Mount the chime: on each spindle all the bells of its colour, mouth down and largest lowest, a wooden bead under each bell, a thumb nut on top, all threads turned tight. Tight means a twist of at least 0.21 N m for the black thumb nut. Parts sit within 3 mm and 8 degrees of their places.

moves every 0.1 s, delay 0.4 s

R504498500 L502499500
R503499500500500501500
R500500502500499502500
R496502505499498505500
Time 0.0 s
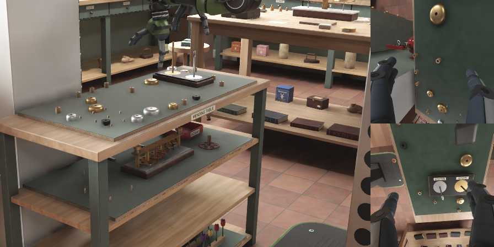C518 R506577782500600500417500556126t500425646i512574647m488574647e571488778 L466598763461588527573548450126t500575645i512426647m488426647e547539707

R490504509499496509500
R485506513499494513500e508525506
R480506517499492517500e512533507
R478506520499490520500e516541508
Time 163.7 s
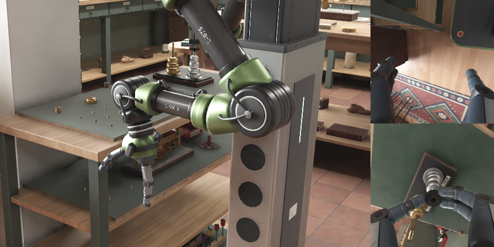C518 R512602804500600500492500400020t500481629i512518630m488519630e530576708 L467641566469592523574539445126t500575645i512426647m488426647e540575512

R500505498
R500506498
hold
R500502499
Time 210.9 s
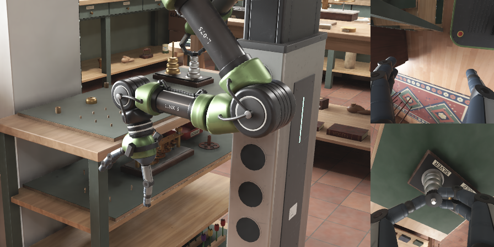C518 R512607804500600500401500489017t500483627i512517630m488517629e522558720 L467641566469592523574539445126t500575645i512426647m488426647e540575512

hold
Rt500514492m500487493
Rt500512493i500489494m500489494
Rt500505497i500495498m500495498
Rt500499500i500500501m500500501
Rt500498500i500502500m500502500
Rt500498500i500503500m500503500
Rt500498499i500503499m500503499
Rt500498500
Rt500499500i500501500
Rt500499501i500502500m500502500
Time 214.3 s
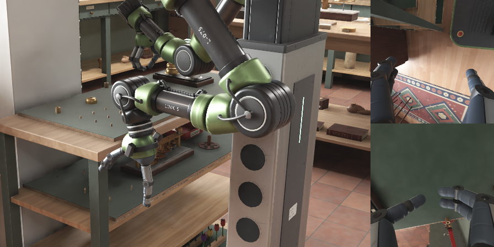C518 R461613750501600501435501424022t500480629i512519631m488519631e508586680 L467641566469592523574539445126t500575645i512426647m488426647e540575512

R437514446500475501500
R437514446500475501500
R437514445500476501500
R438514445500476501500
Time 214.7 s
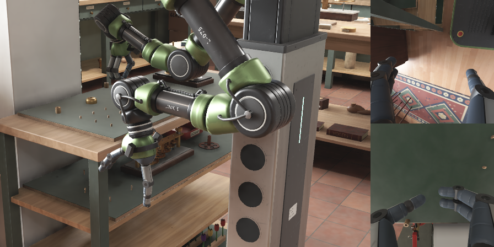C518 R441618732501600500458501409022t500480629i512519631m488519631e503587672 L467641566469592523574539445126t500575645i512426647m488426647e540575512

R438513445500476500500
R441511447499477501500
R446510451499479501500
R457508460500484501500
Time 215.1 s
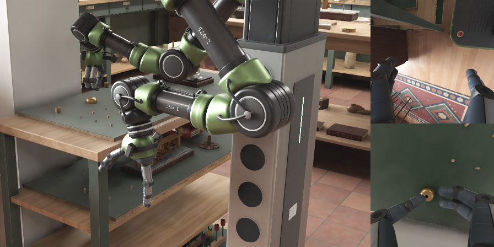C518 R420623714500600501485501401022t500480629i512519631m488519631e496585664 L467641566469592523574539445126t500575645i512426647m488426647e540575512

R468506470500489501500
R481503481
hold
hold
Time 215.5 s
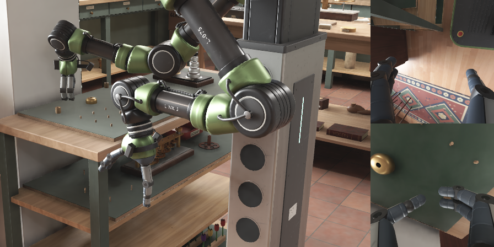C518 R403627697501600500509500400022t500480629i512519631m488519631e487580659 L466641566469592523574539445126t500575645i512426647m488426647e540574512

hold
hold
R501510501
R502520502
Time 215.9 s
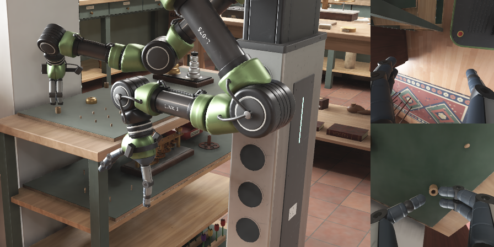C518 R398628692500600500514500401022t500480629i512519631m488519631e484578657 L467641566469592523574539445126t500575645i512426647m488426647e540574512

R502522502
R502516501t500504500i500495499m500495499
R501508500t500505500
R501504500t500505500i500495500m500495500
Rt500505500i500495500m500495500
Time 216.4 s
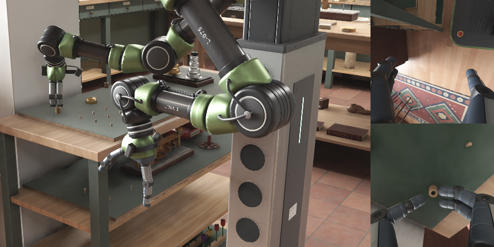C518 R398631692500600500514500401022t500480629i512519631m488519631e485578657 L467641566469592523574539445126t500575645i512426647m488426647e540574512

Rt500505500i500495500m500495500
Rt500499500i500498500m500500499
R501499500t500501499i500499499m500498499
R501495500t500503497i500498498m500497498
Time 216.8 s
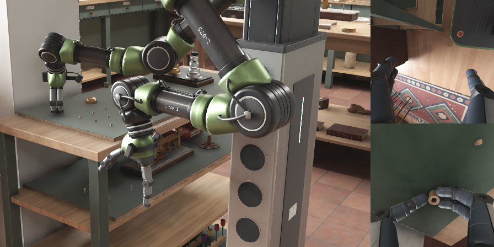C518 R398635692500600500514500401012t500485629i512514631m488515631e485578657 L467641566469592523574539445126t500575645i512426647m488426647e540574512

R502490501t500503498i500499499m500498499
R506484506
R512479514499500500500
R522473527498500500500
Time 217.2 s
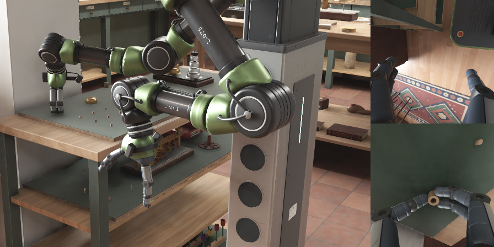C518 R398635693500600500514500401010t500486630i512512631m488513631e485578657 L467641566469592523574539445126t500575645i512426647m488426647e540574512

R532468540497500499500
R541465552497500499500
R547464559496500499500m500498499
R550465562496500500500i500498499
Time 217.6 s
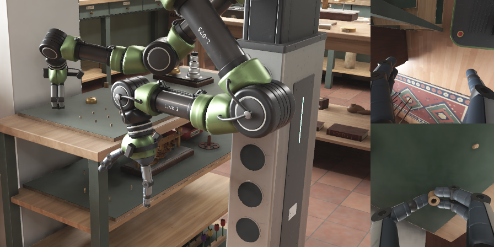C518 R400629695500600500514500401009t500486629i512512630m488513631e487580659 L466641566469592523574539445126t500575645i512426647m488426647e540574512

R551466563496500500500
R551467564
R551469564498500499500
R552470565
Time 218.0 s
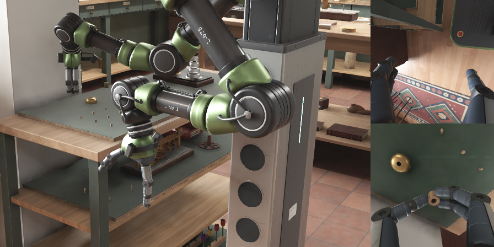C518 R412619712501600496513496401009t500486629i512512630m488513631e493582667 L467641566469592523574539445126t500575645i512426647m488426647e540574512

R552471565
R552472565
R552473565
R553475565
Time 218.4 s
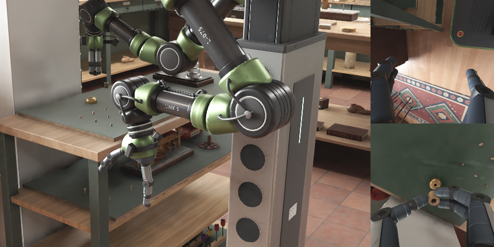C518 R427608733501600492513492401009t500486629i512512630m488513631e498582678 L467641566469592523574539445126t500575645i512426647m488426647e540574512

R553476566
R553479566
R553481566
R550485562
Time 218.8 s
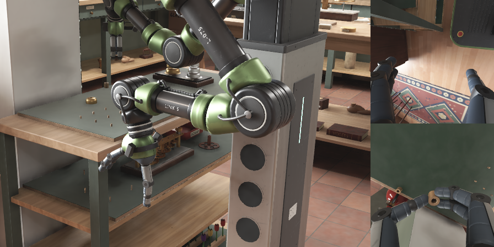C518 R443599755501600492513492401009t500486629i512512630m488513631e502578690 L467641566469592523574539445126t500575645i512426647m488426647e540574512

R546489557
R538493545
R528496533
R517498519
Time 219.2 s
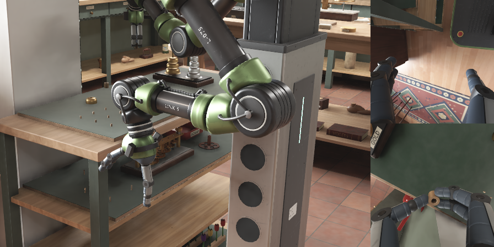C518 R460593778501600492513492401009t500486629i512512630m488513631e507571702 L467641566469592523574539445126t500575645i512426647m488426647e540574512

hold
hold
hold
R500499499
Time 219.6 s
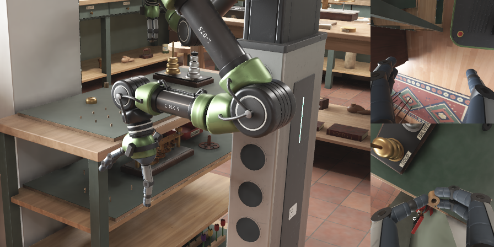C518 R471591793501600492513492401009t500486629i512512630m488513631e511566710 L467641566469592523574539445126t500575645i512426647m488426647e540574512

hold
B500496500
B500485500
B500470500
B500458501
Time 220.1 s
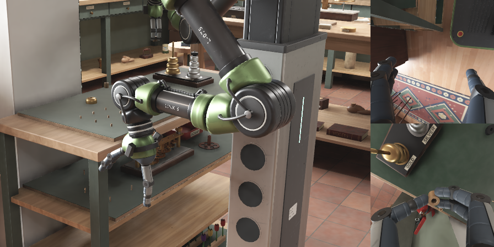C518 R472591794501600492513492401009t500486629i512512630m488513631e512566710 L467641566469592523574539445126t500575645i512426647m488426647e540574512

R505503505499500501500 B500450501
B500449500
B500454500
B500466500
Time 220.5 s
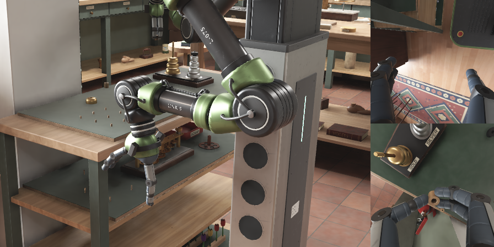C518 R476590800502600493513493401009t500486629i512512630m488513631e518566720 L471641572469592523574539445126t500575645i512426647m488426647e546574521

B500481500
hold
hold
hold
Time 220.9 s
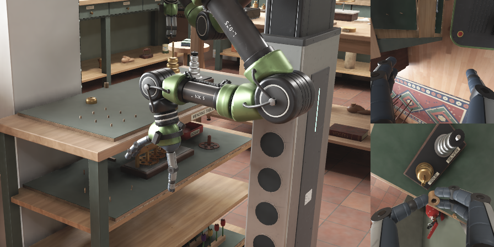C518 R489592820501600491514491401009t500486629i512512630m488513631e528565736 L484640592468592522574539445126t500575645i512426647m488426647e557574538

hold
hold
hold
Rt500502500m500497498
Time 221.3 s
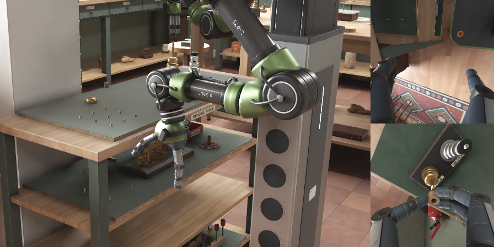C518 R489591820501600492514492401009t500486629i512512630m488513631e529566737 L484641593469592523574539445126t500575645i512426647m488426647e558574539

hold
hold
hold
hold
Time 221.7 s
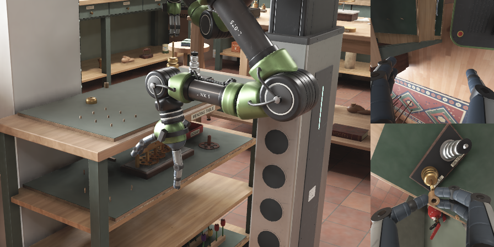C518 R490591822501600492513492401009t500486629i512512630m488513631e529565737 L485641593469592522574539445126t500575645i512426647m488426647e558574539

hold
R501505498502500501500
R501510497504500502500
R501512497504500502500
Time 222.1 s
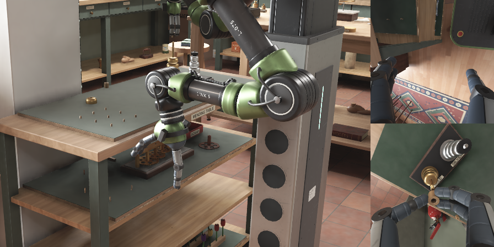C518 R490591821501600492514492401009t500486629i512512630m488513630e529565737 L484641593469592523574539445126t500575645i512426647m488426647e558574539

R500510498503500501500
R500509499t500503499
R500511499
R500516499
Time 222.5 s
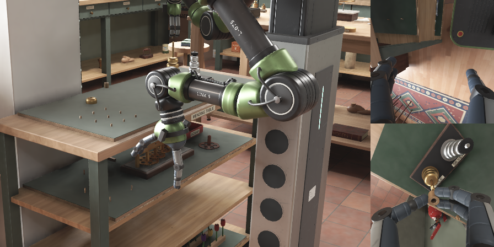C518 R490593821500600494514494401009t500486629i512512630m488513630e530568735 L484641593469592523574539445126t500575645i512426647m488426647e558574539

R500523498
R501529498
R501532498
R501528499
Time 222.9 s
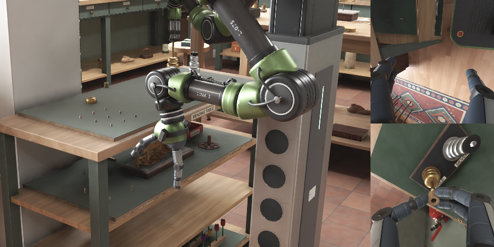C518 R490597821499600496514496401009t500487629i512512630m488513630e531570734 L484641593469592523574539445126t500575645i512426647m488426647e558574539

R500522499t500502499m500498499
R500514499t500501500i500499500m500499500
Rt500499500i500501500m500501500
R500502499t500498500i500502500m500502500
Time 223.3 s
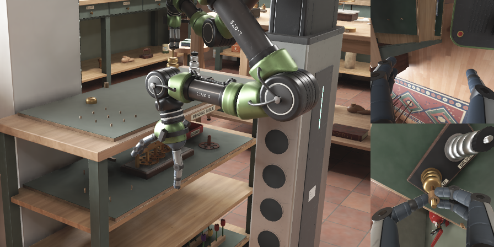C518 R490606821499600496514496401009t500487629i512512630m488513630e532573732 L484641593469592523574539445126t500575645i512426647m488426647e558574539

Rt500496500i500504500m500504500
Rt500495500i500505500m500505500
Ri500505500
Rt500497500i500503500m500502500
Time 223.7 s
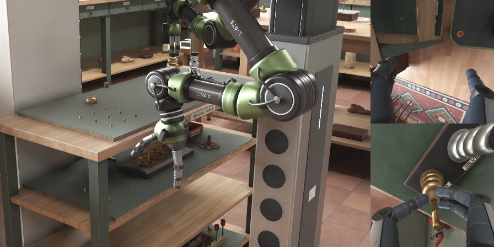C518 R490611821499600496514496401011t500486630i512513631m488514631e532573731 L484641593469592523574539445126t500575645i512426647m488426647e558574539

hold
hold
hold
R500498497
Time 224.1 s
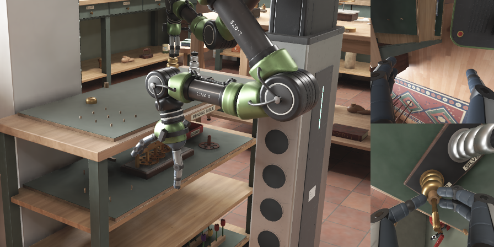C518 R490612821499600496514496401021t500481630i512518631m488519631e532573731 L484641593469592523574539445126t500575645i512426647m488426647e558574539

hold
hold
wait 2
R499489497t500492500i500508500m500508500
R496480493t500489500i500511500m500511500
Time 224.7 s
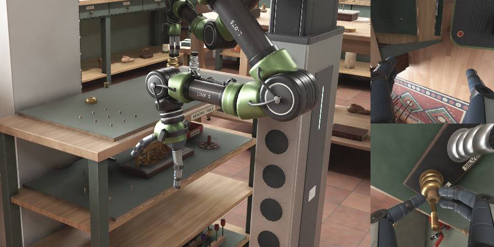C518 R490611820499600496514496401022t500480630i512519631m488519631e532574731 L484641593469592523574539445126t500575645i512426647m488426647e558574539

R488474483501500500500
R479474470
R467482455502499500500
R458491443502499499500
R452502436502499499500
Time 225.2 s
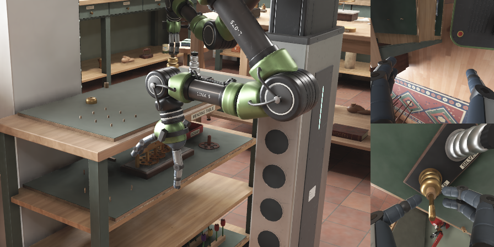C518 R488607819499600496514496401040t500471630i512528631m488528631e531574730 L484641593469592523574539445126t500575645i512426647m488426647e558574539

R450509433502499499500
R449514432502499500500
R450518433502499500500
R450520433501499500500
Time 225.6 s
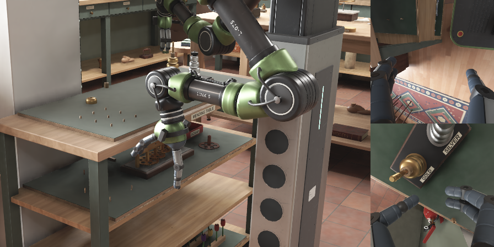C518 R476603802500600499515499401044t500469630i512530631m488530631e527579721 L484641593469592523574539445126t500575645i512426647m488426647e558574539

R451522434
R451523434500499500500
R451525434
R451525434500499500500
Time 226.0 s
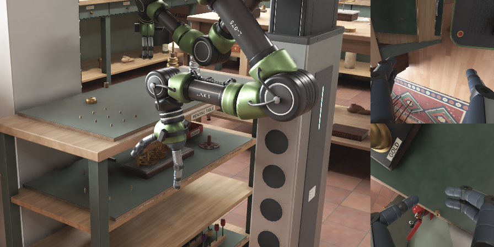C518 R461608780500600501516501401044t500469630i512530631m488530631e523584708 L484641593469592523574539445126t500575645i512426647m488426647e558575539

R451525435
R452525435499499500500
R452524436
R454521439500498501500
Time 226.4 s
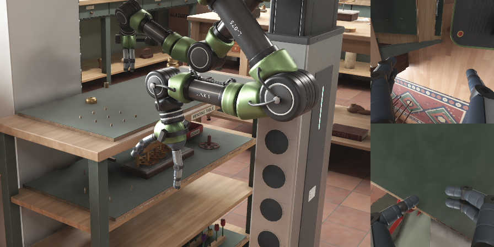C518 R445616758500600501516501401044t500469630i512530631m488530631e519586698 L484641593469592523574539445126t500575645i512426647m488426647e558575539

R458518444
R467513455
R477509467
R487504481
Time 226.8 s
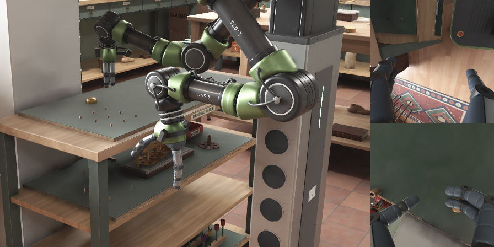C518 R429625737501600501517501402044t500469630i512530631m488530631e512584690 L484641593469592523574539445126t500575645i512426647m488426647e558575539

R494502490499500500500
hold
hold
R501499500
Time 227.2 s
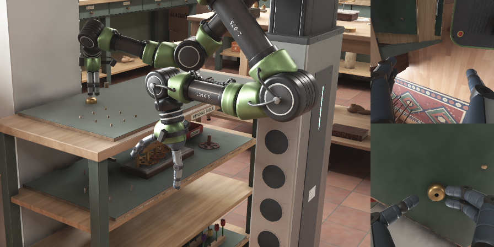C518 R421628725500600502519502402044t500469630i512530631m488530631e507582685 L484641593469592523574539445126t500575645i512426647m488426647e558574539

hold
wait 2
R502500501
hold
hold
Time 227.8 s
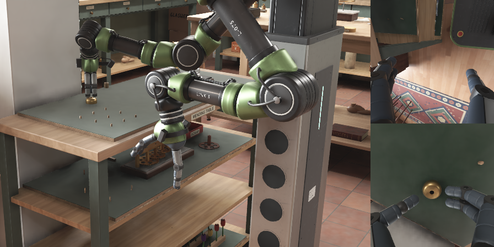C518 R420629724500600501518501402044t500469630i512530631m488530631e507581685 L484641593469592523574539445126t500575645i512426647m488426647e558574539

hold
R501509501
R501518501
R502521501
R501517501
R501510500
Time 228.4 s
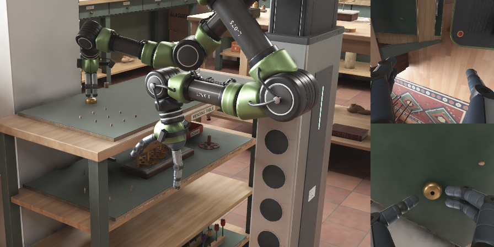C518 R420629724500600501518501402044t500469630i512530631m488530631e507582685 L484641593469592523574539445126t500575645i512426647m488426647e558574539

Rt500505500i500496500m500496500
Rt500505500i500495500m500495500
Rt500505500i500495500m500495500
Rt500505500i500495500m500495500
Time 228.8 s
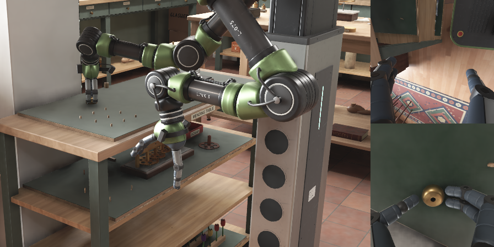C518 R420635724500600501518501402044t500469630i512530631m488530631e507582685 L484641593469592523574539445126t500575645i512426647m488426647e558574539

Rt500505500i500495500m500495500
Rt500501500i500499500m500499500
Rt500504498i500498499m500498499
Rt500508496i500495497m500495497
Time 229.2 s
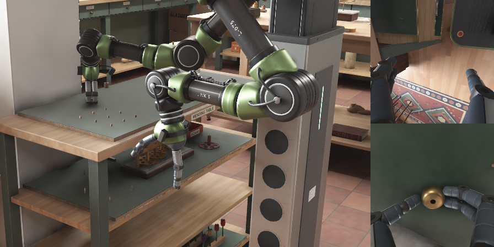C518 R420635725500600501518501402036t500472630i512525631m488525631e507582685 L484641593469592523574539445126t500575645i512426647m488426647e558575539

Rt500511495i500493497m500493497
R502496499t500509496
R502491500t500509497
R506484505
R511478513
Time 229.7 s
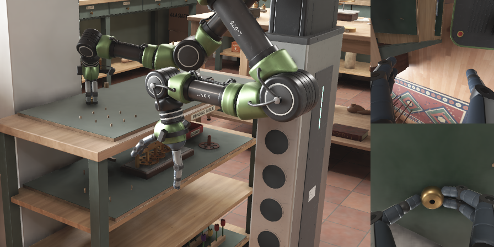C518 R420636724500600501518501402032t500474629i512523630m488524630e507582685 L484641593469592523574539445126t500575645i512426647m488426647e558575539

R520471525m500493497
R529466537
R537463548
R543462555
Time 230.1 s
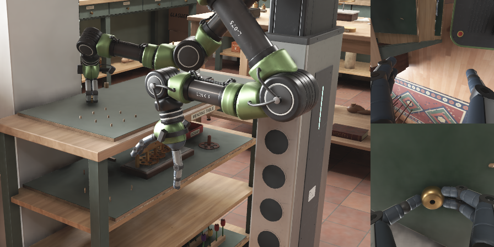C518 R421633725500600501519501402032t500475629i512523630m488524630e508582686 L484641593469592523574539445126t500575645i512426647m488426647e558574539

R546462558
R548463559
R548465560500500500500
R549466561
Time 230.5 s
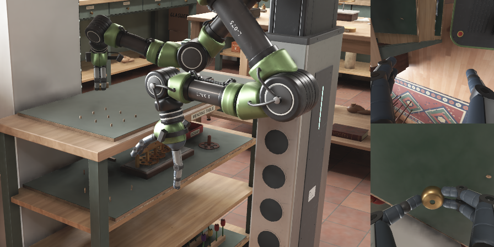C518 R429622738500600501518501402032t500475629i512523630m488524630e513585691 L484641593469592523574539445126t500575645i512426647m488426647e558574539

R549468562
R549469562500500500500
R549471562
R549472563
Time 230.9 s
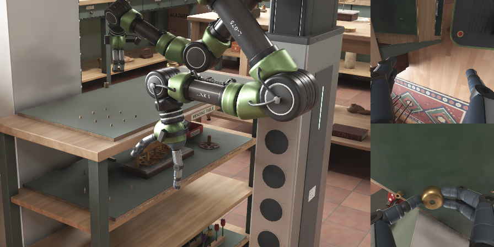C518 R444610757500600500518500402032t500475629i512523630m488524630e518585700 L484641593469592523574539445126t500575645i512426647m488426647e558574539

R550474563
R551477564
R551481564
R551484564
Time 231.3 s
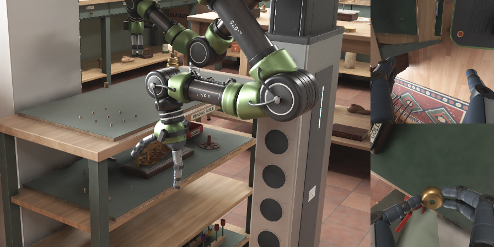C518 R459601778500600500518500402032t500475629i512523630m488524630e521582711 L484641593469592523574539445126t500575645i512426647m488426647e558574539

R548491560
R544496554
R535502542
R525504530
